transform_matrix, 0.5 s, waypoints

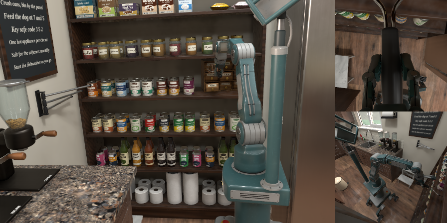R 195 -562 278, 13 -47 -87, -97 -25 -1, 24. Base. Camera 99 1253 565, 23 -93 -28, -97 -22 -5
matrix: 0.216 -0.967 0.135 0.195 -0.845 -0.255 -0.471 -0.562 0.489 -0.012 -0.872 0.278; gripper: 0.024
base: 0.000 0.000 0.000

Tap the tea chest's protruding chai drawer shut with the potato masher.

matrix: 0.217 -0.967 0.134 0.110 -0.847 -0.255 -0.467 -0.567 0.486 -0.012 -0.874 0.219; gripper: 0.000
